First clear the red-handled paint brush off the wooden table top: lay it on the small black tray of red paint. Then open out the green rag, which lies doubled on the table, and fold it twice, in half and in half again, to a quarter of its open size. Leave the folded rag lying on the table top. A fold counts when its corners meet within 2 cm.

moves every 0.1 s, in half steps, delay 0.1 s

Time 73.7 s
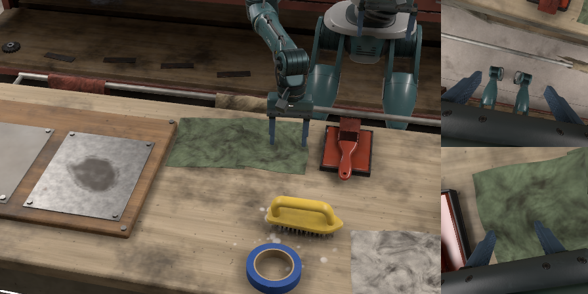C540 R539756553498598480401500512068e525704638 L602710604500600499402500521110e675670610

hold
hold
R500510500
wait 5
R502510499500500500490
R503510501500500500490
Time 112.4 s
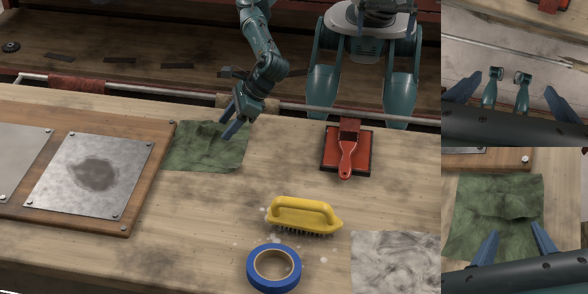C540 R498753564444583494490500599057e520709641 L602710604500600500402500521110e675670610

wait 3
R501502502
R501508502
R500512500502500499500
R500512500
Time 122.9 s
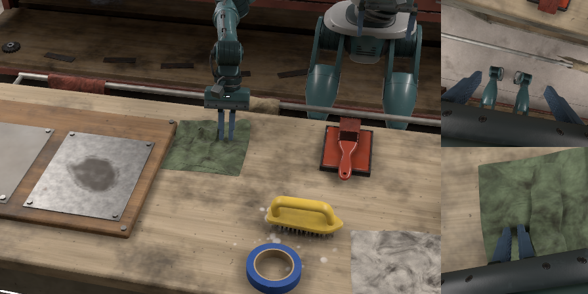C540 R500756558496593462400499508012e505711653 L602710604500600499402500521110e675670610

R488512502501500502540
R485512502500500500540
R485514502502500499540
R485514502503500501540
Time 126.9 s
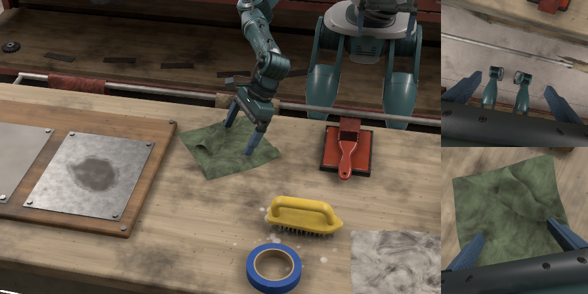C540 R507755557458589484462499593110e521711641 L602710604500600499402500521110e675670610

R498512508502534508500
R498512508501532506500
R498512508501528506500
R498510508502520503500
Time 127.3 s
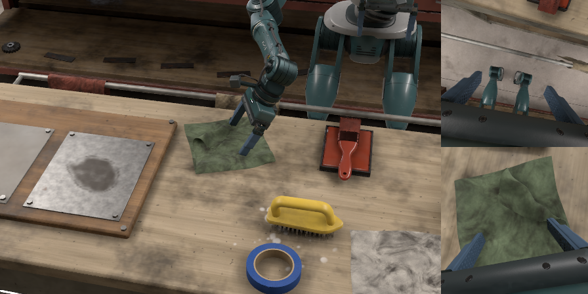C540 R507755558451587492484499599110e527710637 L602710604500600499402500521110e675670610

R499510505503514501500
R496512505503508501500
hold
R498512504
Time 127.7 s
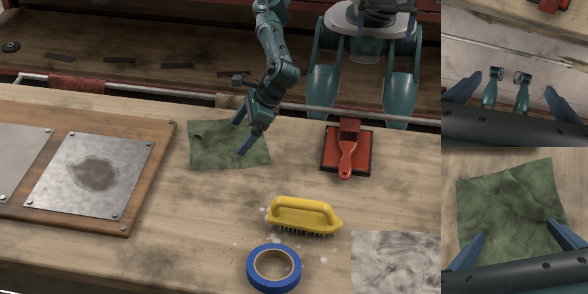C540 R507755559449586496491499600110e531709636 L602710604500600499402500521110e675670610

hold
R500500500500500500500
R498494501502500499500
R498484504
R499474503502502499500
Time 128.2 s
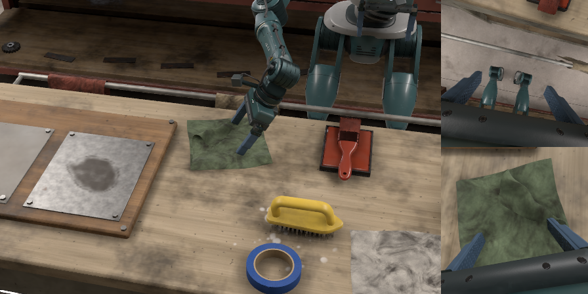C540 R507755559449586497491499600110e531709636 L602710604500600500402500521110e675670610

R498470501
R500472500
R500480500
R500490500
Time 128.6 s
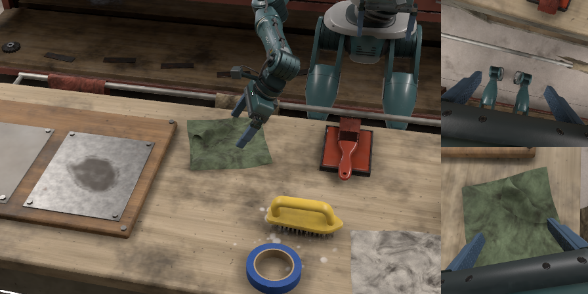C540 R507749559450586497492498600110e531706636 L602710604500600500402500521110e675670610

hold
hold
R494498494499494503460
R491496489499486503460
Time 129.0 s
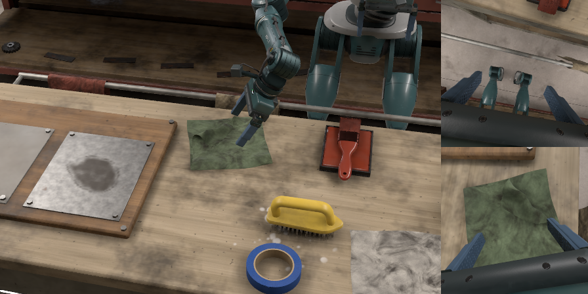C540 R507748559449586497492498600109e531705635 L602710604500600500402500521110e675670610

R486494483499478505460
R481494479497474506460
R479496475497472506460
R479498475497472506460
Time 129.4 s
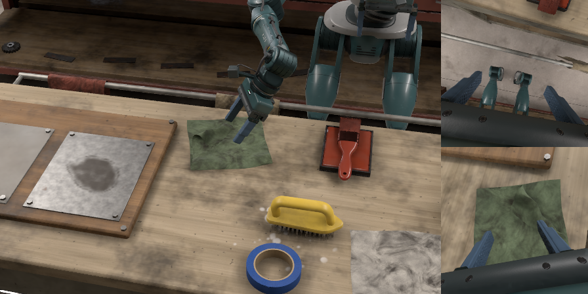C540 R503747555447584487476499597073e528706637 L602710604500600500402500521110e675670610

R481502479496476509460
R482506480495480512460
R483508482497482511462
R486510483496484509500
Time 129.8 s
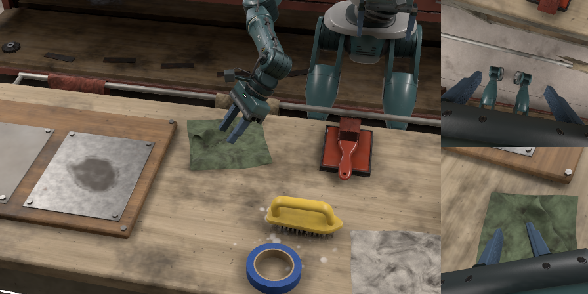C540 R499747551445580477460499592037e525707638 L602710604500600500402500521110e675670610

R486510483496484509500
R487510485497486511500
R486510487498488508500
R490508490497490506500
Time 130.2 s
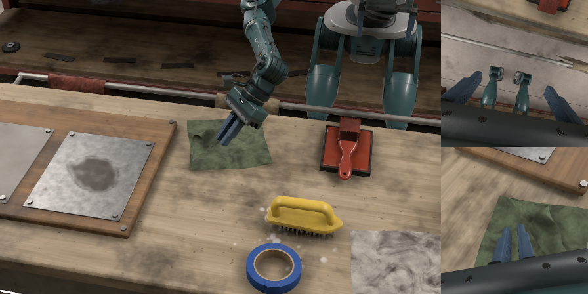C540 R496749548442575469450498587012e523709639 L602710604500600500402500521110e675670610

R494504494498494504500
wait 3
R500500500
R500504500
R503508501
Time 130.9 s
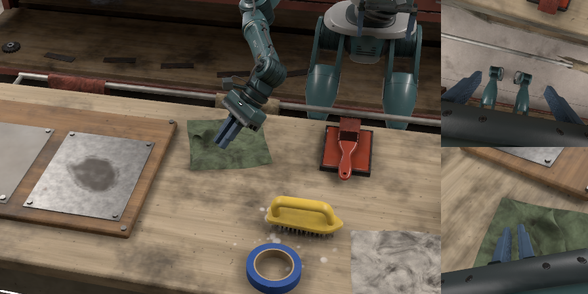C540 R495750547442574466447498585012e522710640 L602710604500600500402500521110e675670610

R503512501
R503512501
R503512501
R503512501
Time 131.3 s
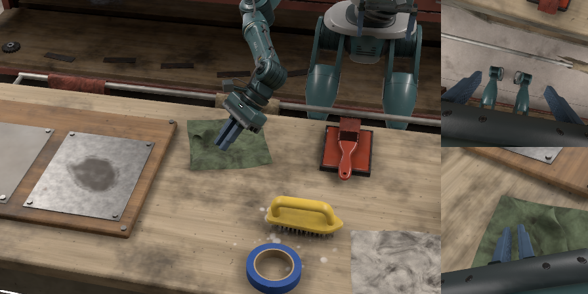C540 R496752547442574466448498585012e522711640 L602710604500600500402500521110e675670610

R503512501
R501512502
R500510500
R498510501
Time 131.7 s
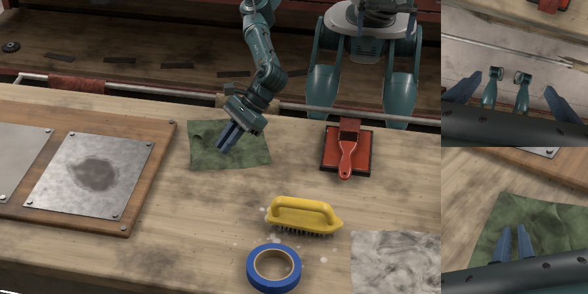C540 R496755547442574466447498585012e523712640 L602710604500600500402500521110e675670610

R500514500
R500502500500500500500
hold
hold
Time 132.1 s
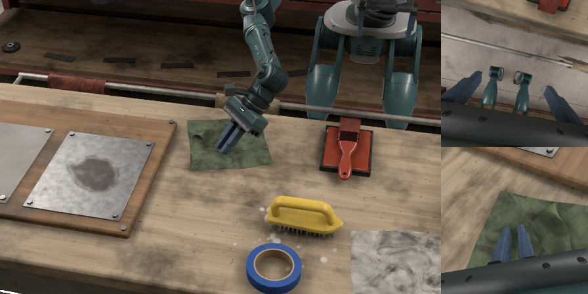C540 R496755547441573465447498585012e523713640 L602710604500600499402500521110e675670610

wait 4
R498504501
R498506501
R498510501
hold
R498512501
hold
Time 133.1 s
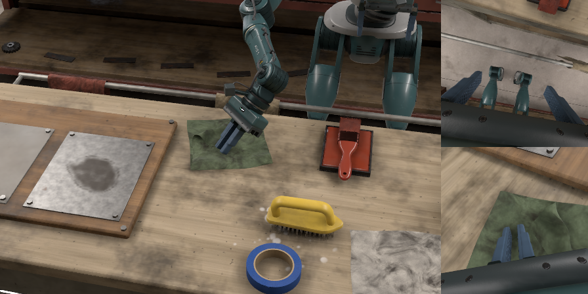C540 R496755547441573465447499585012e522713641 L602710604500600499402500521110e675670610

hold
R498512501502500499540
R494512506503500498540
R493514511503500498540
R492514514502500499540
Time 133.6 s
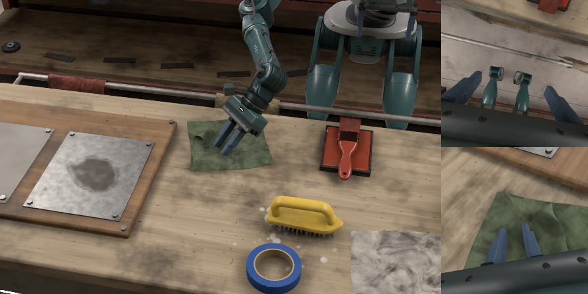C540 R496755547441573465447498585030e522713641 L602710604500600499402500521110e675670610

R490514515502500499540
R492514514503500498540
R492516514503500498540
R492516514502500499540
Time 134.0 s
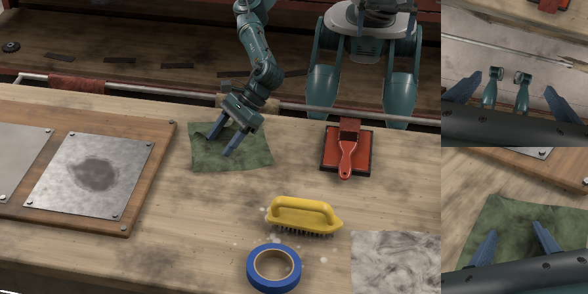C540 R494755550441573465448499585066e518714643 L602710604500600499402500521110e675670610

R490514515503500498539
R490514515
R490514515
R490516515
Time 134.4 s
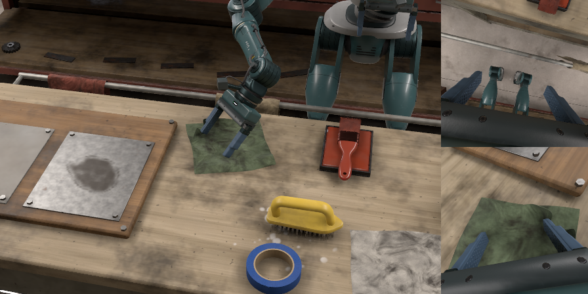C540 R492755553442573465448500585102e514714646 L602710604500600499402500521110e675670610

R490516515
R489516518
R489516518
R491514512
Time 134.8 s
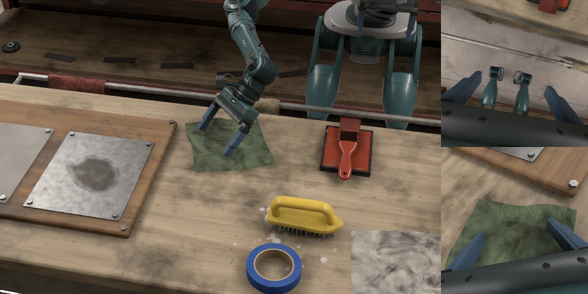C540 R491755556442573464447500585109e511715649 L602710604500600499402500521110e675670610

hold
hold
R497488502503500501500
R496474505
R492454507
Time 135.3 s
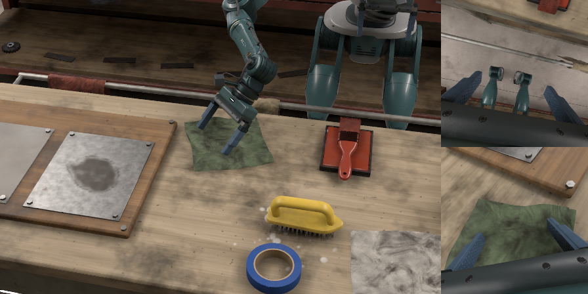C540 R491754557442574465447499585110e510715650 L602710604500600500402500521110e675670610

R492450509502498499500
R491462508505488497500
R494484506507476496500
R492496507509468495500
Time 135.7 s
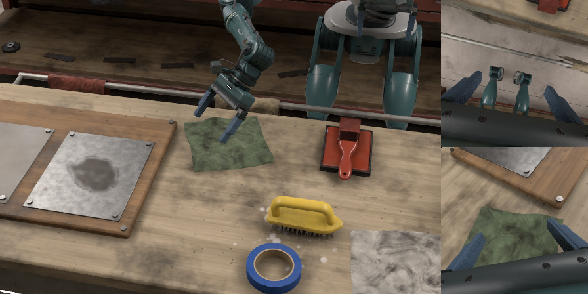C540 R489746558444575464444498583110e508711651 L602710604500600500402500521110e675670610

R493498508509464495500
R493500508509464495500
R493502508510464494500
R491502508510464494500
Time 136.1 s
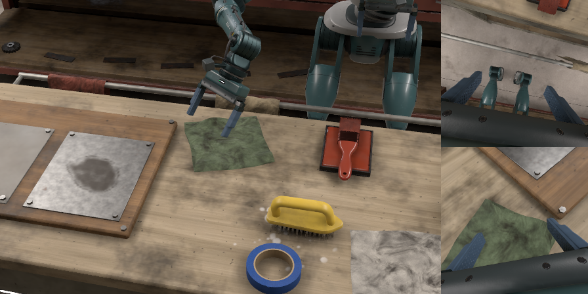C540 R488745560456579457426495567110e502711657 L602710604500600500402500521110e675670610

R492500509509466495500
R490502510509466495500e483490519
R490504510509464495500
R490504510510464494500
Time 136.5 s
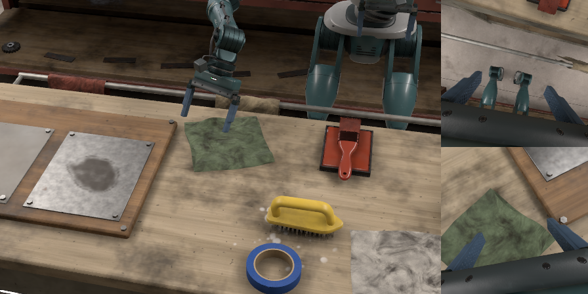C540 R486745561471583453411495546110e498710661 L602710604500600500402500521110e675670610

R491506512510466494500
R490504510509466495500
R491504512509464495500
R491504512511464496500
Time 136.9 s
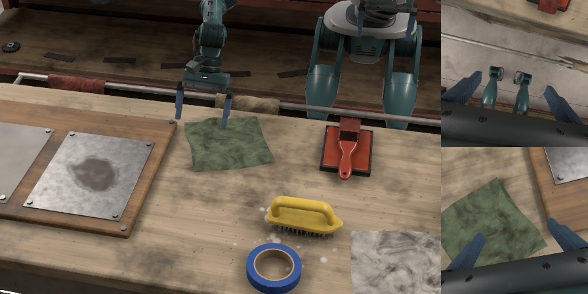C540 R484746564487587453402497521110e497709663 L602710604500600500402500521110e675670610

R490504510511466496500
R492504509509468495500
R492502509507470496500
R493502508505476497500
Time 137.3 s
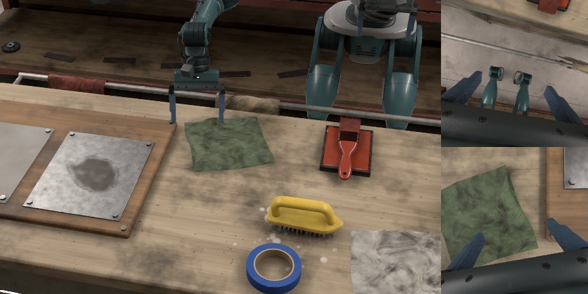C540 R482747566501591458400500496110e498708661 L602710604500600500402500521110e675670610

R496502505503484498500
R499502503502492499500
hold
R500500500
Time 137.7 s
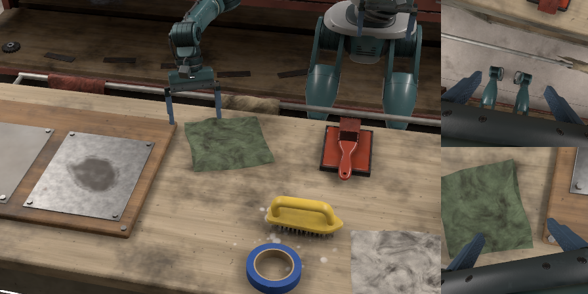C540 R481747567508592461401502483110e499707659 L602710604500600500402500521110e675670610

hold
R499502498500500500460
R499504498500500500460
R500508496500500500460
R500510496500500500463
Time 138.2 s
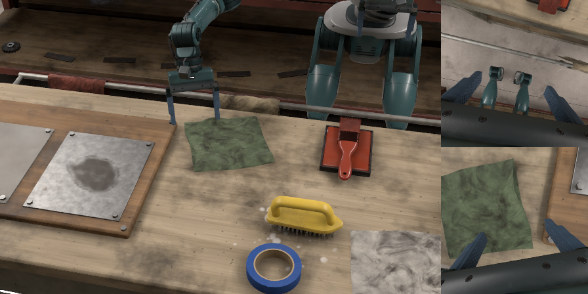C540 R481747567508592461401502483098e499707659 L602710604500600500402500521110e675670610

R500510496
R500510496
R501512495
R500512496
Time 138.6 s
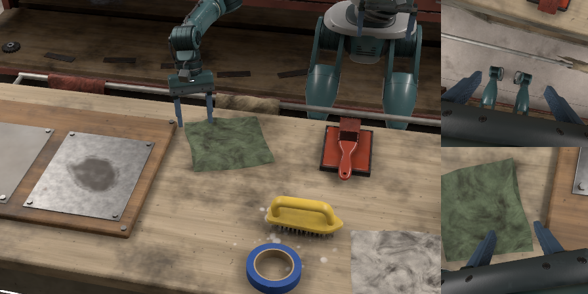C540 R481749566508592461401502483062e500708658 L602710604500600500402500521110e675670610

R500510496
R500510496
R501510495
R499510494
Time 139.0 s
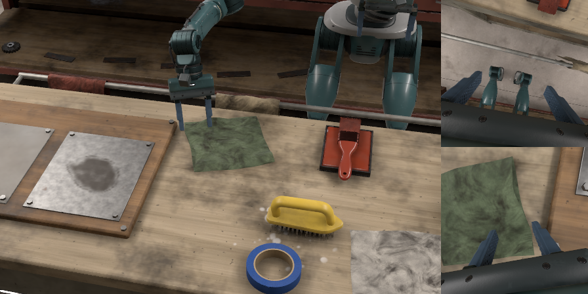C540 R481752565508592461401502483061e502709657 L602710604500600500402500521110e675670610

R499510494499500498500
R500510496
R501510497
R501510497
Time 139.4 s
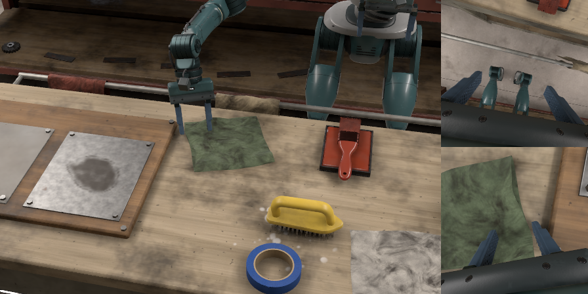C540 R481754564509591461401503483061e503709655 L602710604500600500402500521110e675670610

R499510498
R500512500
R500512500
R500500500
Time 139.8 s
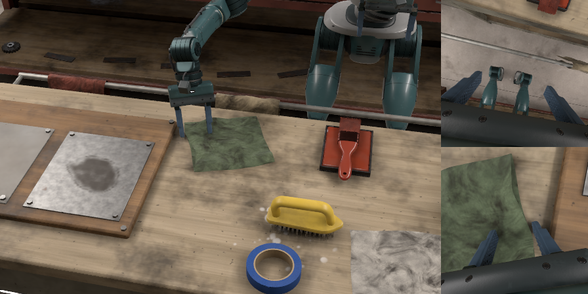C540 R481756564509591460401503483060e503710655 L602710604500600500402500521110e675670610

hold
hold
hold
hold
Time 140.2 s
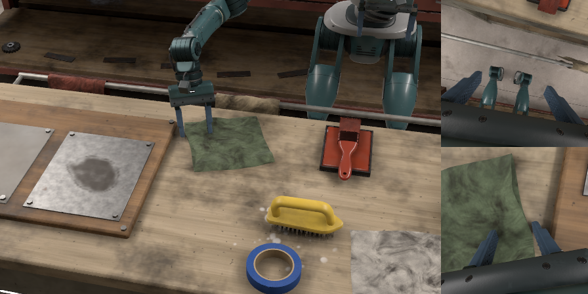C540 R481755564509591461401503483061e504710655 L602710604500600500402500521110e675670610

hold
hold
R498504501
R498506501
R498508501
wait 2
R500510500
hold
R498510501502500499500
hold
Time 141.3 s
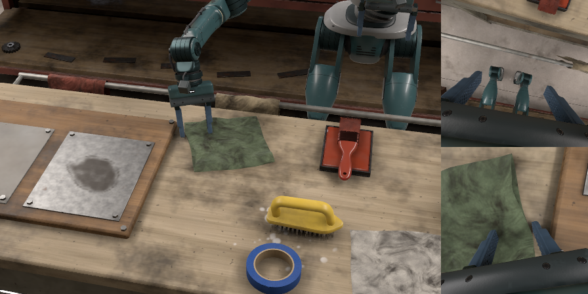C540 R481756564510591460401503483060e503710655 L602710604500600499402500521110e675670610

R500512500
hold
hold
R505512501502500499460
R513512502502500499460
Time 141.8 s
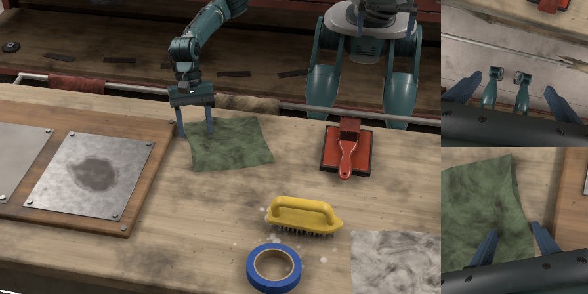C540 R481756564510591460401504483061e504710654 L602710604500600499402500521110e675670610

R518512503503500498460
R518512503502500496490
R515512503502500496490
R516512504501500497490
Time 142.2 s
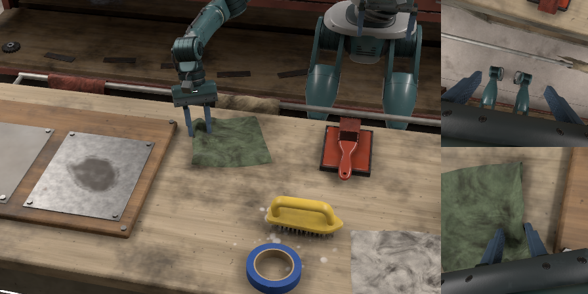C540 R484756564512591461401506484035e503711656 L602710604500600499402500521110e675670610

R520512502502500499490
R516512504502500499490
R513512502502498499490
R504512502502500499492
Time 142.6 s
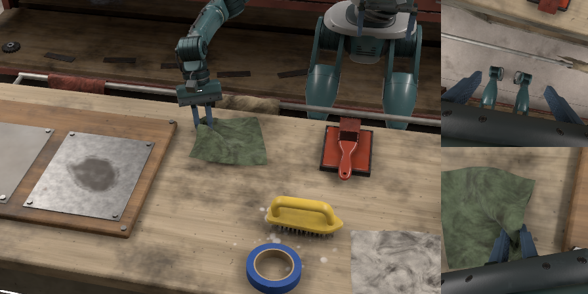C540 R487755565513591461402507484016e501712658 L602710604500600499402500521110e675670610

R501512502502500499494
R500512500503500501500
R503502501502500508500
R507492500499500514500
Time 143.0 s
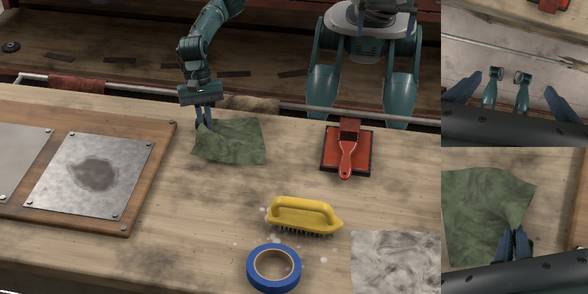C540 R488755565513591461402507483007e501712658 L602710604500600499402500521110e675670610

R507486500497498515500
R508482502497498515500
hold
hold
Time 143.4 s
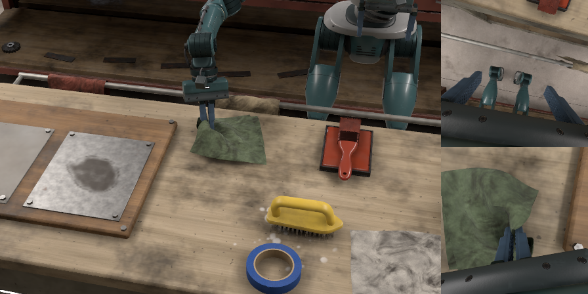C540 R489753565504592460402496483006e499712660 L602710604500600500402500521110e675670610

hold
R500498500
hold
hold
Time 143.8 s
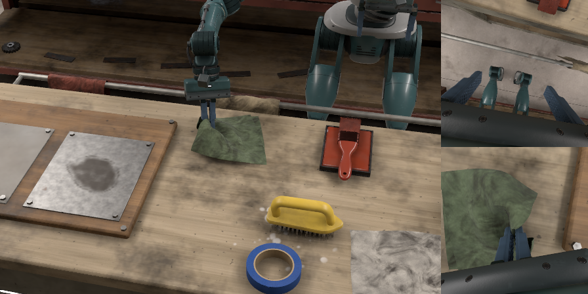C540 R489753565502592460402495483006e499712661 L602710604500600500402500521110e675670610

hold
hold
R492508498501500497540
R485514497499502494540
R482512497500502493540
